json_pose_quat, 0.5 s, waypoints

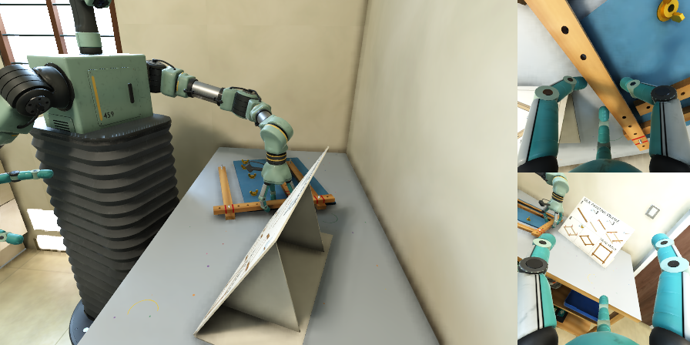R 295 -397 243, 86 51 -7, 50 -86 -4, 142, tips 0 -82 147, 71 41 147, -71 41 147. L 590 132 32, 1 5 -100, -60 80 4, 56, tips 0 36 147, 32 -18 147, -31 -18 147. Base. Camera 893 -623 500, -40 82 -41, 90 44 1
{"right": {"position": [0.295, -0.397, 0.243], "rotation": [0.193, -0.710, -0.177, -0.654], "gripper": 0.142, "thumb": [0.000, -0.082, 0.147], "index": [0.071, 0.041, 0.147], "middle": [-0.071, 0.041, 0.147]}, "left": {"position": [0.590, 0.132, 0.032], "rotation": [0.013, -0.316, 0.948, 0.023], "gripper": 0.056, "thumb": [0.000, 0.036, 0.147], "index": [0.032, -0.018, 0.147], "middle": [-0.031, -0.018, 0.147]}, "base": [0.000, 0.000, 0.000]}

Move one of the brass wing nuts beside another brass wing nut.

{"right": {"rotation": [0.192, -0.710, -0.177, -0.654]}, "left": {"position": [0.589, 0.132, 0.079], "rotation": [0.003, -0.317, 0.949, 0.005], "gripper": 0.055, "thumb": [0.000, 0.035, 0.147], "index": [0.031, -0.018, 0.147], "middle": [-0.031, -0.017, 0.147]}, "base": [0.000, 0.000, -0.001]}
